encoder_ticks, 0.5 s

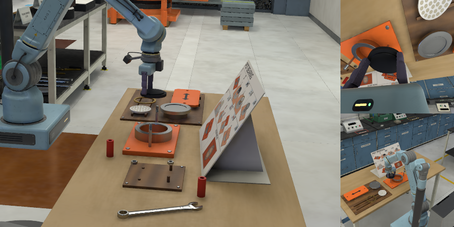R joints 7 24 2 104 -19 61 -12, 535 -52 139, 0 -2 -100, 14 99 -2, 65. Torso joints 459. Base. Camera 743 -1928 641, -7 95 -30, 100 8 4
2133,2317,2073,3233,1835,2743,1909,65,459,0,0,2048

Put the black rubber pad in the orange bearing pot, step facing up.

2271,2391,2073,3180,1846,2718,1707,61,459,0,0,2048
